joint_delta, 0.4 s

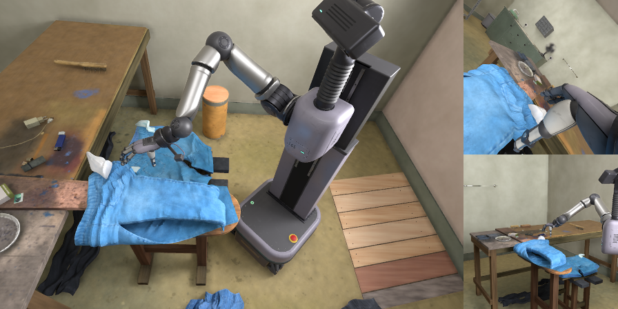R joints 151 44 8 111 47 46 -70, 563 -337 850, 30 -18 -94, 81 -48 35, 81, tips 13 -10 103, 18 89 104, 3 90 105, -11 90 102. Torso joints 603. Camera 768 225 1548, -51 -41 -76, -70 71 8

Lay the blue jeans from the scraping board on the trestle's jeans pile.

R375529519390405465555500
